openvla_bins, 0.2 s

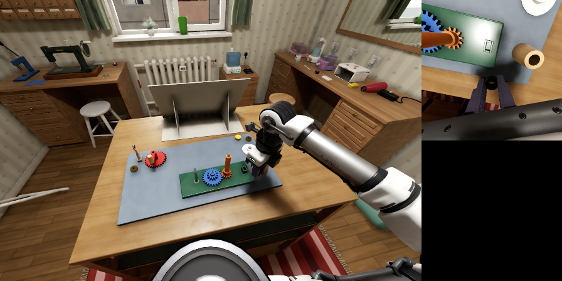R 160 104 537, 0 72 70, 78 -44 45, 21. Base. Head 0 44. Camera 542, 0 -72 -70

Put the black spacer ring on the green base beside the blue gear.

91 115 108 129 93 94 0 128 128 128 128 128
